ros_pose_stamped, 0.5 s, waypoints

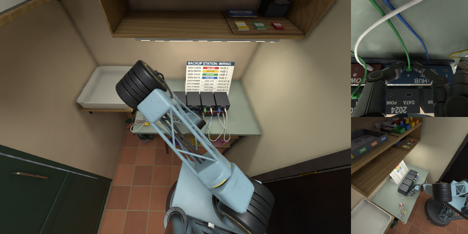R 589 267 43, 64 23 -73, -30 95 3, 16, tips 0 -21 176, 30 123 159, 0 18 178, -30 124 157. Base. Camera 8 223 898, 53 16 -83, 28 -96 0
pose: {position: {x: 0.5890, y: 0.2667, z: 0.0430}, orientation: {x: -0.135, y: 0.922, z: 0.071, w: 0.357}}
gripper: {position: 0.0159}
thumb: {thumb_x: 0.0000, thumb_y: -0.0214, thumb_z: 0.1762}
index: {index_x: 0.0303, index_y: 0.1229, index_z: 0.1586}
middle: {middle_x: 0.0000, middle_y: 0.0178, middle_z: 0.1777}
ring: {ring_x: -0.0303, ring_y: 0.1241, ring_z: 0.1573}
base: {forward: 0.0000, left: 0.0000, turn_left: 0.000}

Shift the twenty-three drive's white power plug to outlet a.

pose: {position: {x: 0.5865, y: 0.2662, z: 0.0424}, orientation: {x: -0.133, y: 0.921, z: 0.070, w: 0.359}}
gripper: {position: 0.0235}
thumb: {thumb_x: 0.0000, thumb_y: -0.0234, thumb_z: 0.1756}
index: {index_x: 0.0303, index_y: 0.1258, index_z: 0.1558}
middle: {middle_x: 0.0000, middle_y: 0.0236, middle_z: 0.1772}
ring: {ring_x: -0.0303, ring_y: 0.1250, ring_z: 0.1576}
base: {forward: -0.0002, left: 0.0000, turn_left: 0.000}
